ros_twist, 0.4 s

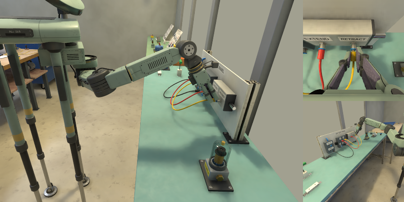R 724 -484 167, 54 -20 -82, -35 -94 0, 14. Base. Camera 189 -1082 503, 34 83 -44, 93 -36 5

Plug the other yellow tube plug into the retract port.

twist: {linear: {x: 0.015, y: -0.003, z: -0.003}, angular: {x: 0.00, y: -0.03, z: -0.01}}
gripper: {position: 0.000}
cmd_vel: {linear: {x: -0.001, y: 0.000}, angular: {z: -0.001}}
